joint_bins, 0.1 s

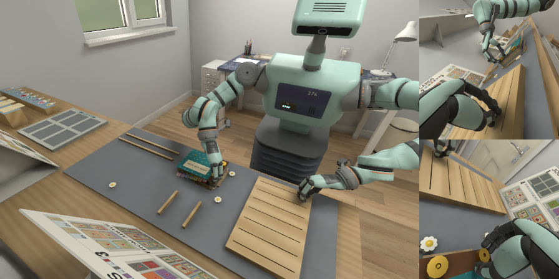R joints 51 44 -15 114 -156 108 152, 538 -166 875, 0 0 -100, 75 66 0, 23, tips 12 22 104, 20 57 105, 5 57 105. L joints -65 143 60 121 140 14 -50, 481 96 858, 24 -34 -91, -51 76 -41, 0, tips 12 -43 101, 22 -41 103, 3 -35 102. Torso joints 149. Base. Camera 957 35 1345, -72 -38 -58, -48 88 2

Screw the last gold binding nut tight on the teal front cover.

128 128 128 128 128 128 128 85 128 128 128 128 128 128 128 129 128 128 128 128 128 128 128 128 0 128 128 128 128 128 128 128 128 128 128 128 128 128
